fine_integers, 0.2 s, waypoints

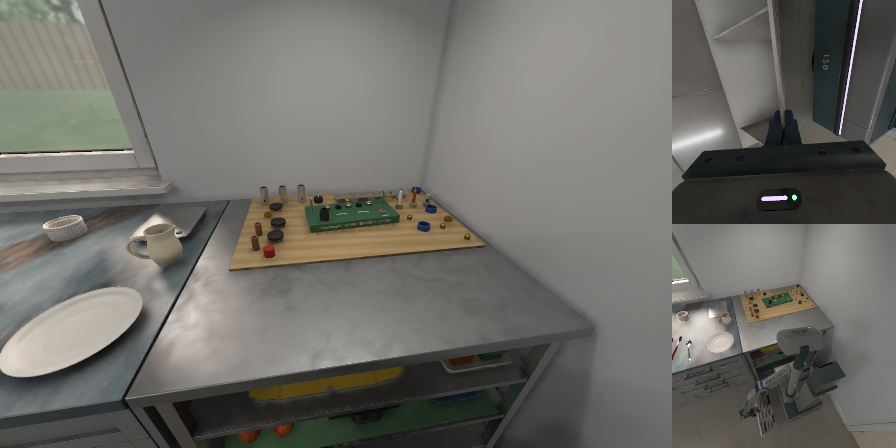R -51 459 237, 0 -50 -87, 0 -87 50, 3. Base. Camera 13 138 1314, 87 -13 -48, -14 -99 0
-5110,45931,23740,26190,26,22,277,0,0,0

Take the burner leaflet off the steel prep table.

-5108,45941,23718,26186,25,22,4277,-8,1,5
